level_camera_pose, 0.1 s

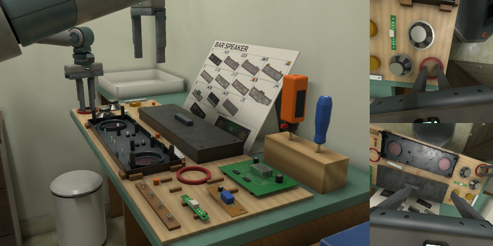R -109 131 1058, 0 100 0, -57 0 82, 128. L -365 345 1250, 0 100 0, -75 0 -66, 27. Base. Camera 1167, 0 31 95, 100 1 0
R473533515500600500443500582128 L409586562500600500425500434027 B500500500

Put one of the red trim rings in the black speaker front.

L409586562500600500425500434049
